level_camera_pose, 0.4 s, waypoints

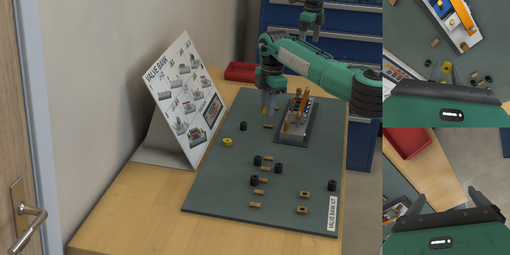R 451 685 2039, 0 100 0, 57 0 82, 110. L 245 737 1561, -2 100 0, 40 1 -92, 27. Base. Camera 837, 1 46 89, 100 -2 0
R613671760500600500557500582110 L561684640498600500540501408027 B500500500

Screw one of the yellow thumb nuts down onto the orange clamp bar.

L584678641499600500583500444000
